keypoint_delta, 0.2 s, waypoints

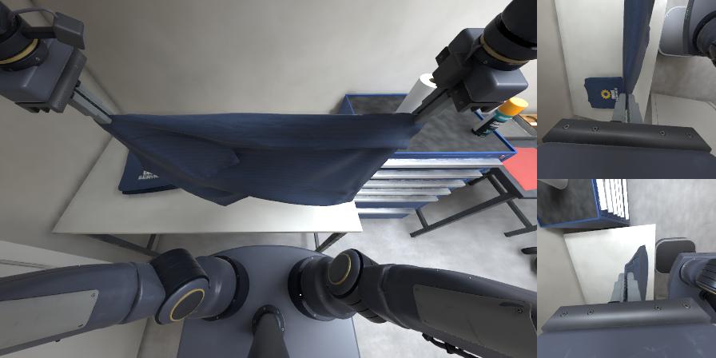R 302 228 297, -1 97 24, 0 24 -97, 3. L -326 228 295, 0 97 24, 0 24 -97, 4. Base. Head 0 57. Camera 1589, 0 84 54, 100 0 0

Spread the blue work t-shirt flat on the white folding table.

R499502483502501495502499504 L499502483500499503500501495 B500500500
